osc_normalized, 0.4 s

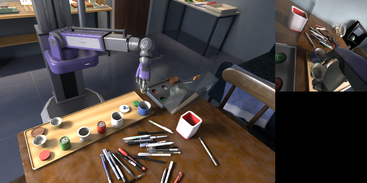R 652 265 97, 0 -1 -100, 81 -59 0, 44, tips 15 17 122, 24 76 123, 6 76 123, -8 28 65, -17 31 57. Base. Camera 1216 -217 682, -61 47 -64, 54 84 10

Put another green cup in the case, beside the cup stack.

[-0.054, 0.657, -0.006, -0.007, -0.008, 0.123, 0.38, 0.000, 0.000, 0.000, 0.000, 0.000, 0.000, 0.000, 0.000, 0.000, 0.000, 0.000, 0.000, 0.000, 0.000, 0.000, 0.000, 0.000, 0.000]
